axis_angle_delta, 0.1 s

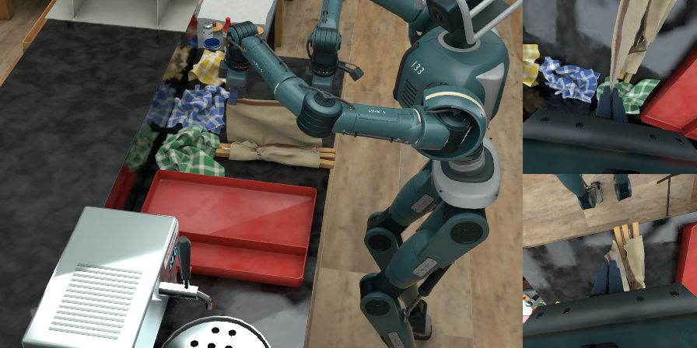R 349 65 153, 0 -11 -99, 0 99 -11, 2. L 576 82 157, 14 -10 -99, -9 99 -11, 2. Base. Camera 272 1673 1359, 10 -73 -67, -99 -15 1

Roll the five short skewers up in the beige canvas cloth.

right position: 0.0 1.1 0.1; rotation: -0.98 -0.18 0.01 1.3; gripper: 0.3
left position: 0.0 1.2 0.1; rotation: -0.99 -0.12 0.01 1.3; gripper: 0.3
